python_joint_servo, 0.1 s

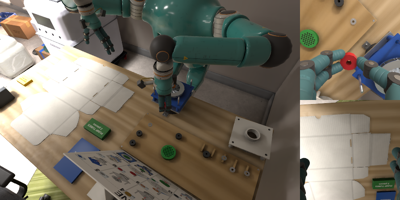R joints 116 77 -43 114 112 -115 -19, 439 -220 957, 0 0 -100, 0 100 0, 126, tips 0 -75 146, 12 74 147, -12 74 147. L joints 132 70 -79 100 107 -94 99, 529 173 887, 0 0 -100, -78 -63 0, 17, tips 0 18 145, 12 -16 146, -12 -18 146. Torso joints 293. Base. Camera 882 392 1406, -51 -40 -77, -55 83 -7
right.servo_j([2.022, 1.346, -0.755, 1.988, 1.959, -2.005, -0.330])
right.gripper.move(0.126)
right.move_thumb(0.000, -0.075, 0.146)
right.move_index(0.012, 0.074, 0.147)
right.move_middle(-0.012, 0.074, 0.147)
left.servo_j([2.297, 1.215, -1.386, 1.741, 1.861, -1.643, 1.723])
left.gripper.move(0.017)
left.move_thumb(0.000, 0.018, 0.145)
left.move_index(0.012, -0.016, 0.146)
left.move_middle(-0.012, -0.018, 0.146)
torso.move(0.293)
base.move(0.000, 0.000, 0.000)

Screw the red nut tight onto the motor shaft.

right.servo_j([2.024, 1.346, -0.755, 1.988, 1.960, -2.006, -0.329])
left.servo_j([2.380, 1.258, -1.385, 1.865, 1.939, -1.664, 2.096])
left.gripper.move(0.003)
left.move_thumb(0.000, 0.005, 0.140)
left.move_index(0.012, -0.005, 0.143)
left.move_middle(-0.012, -0.007, 0.142)
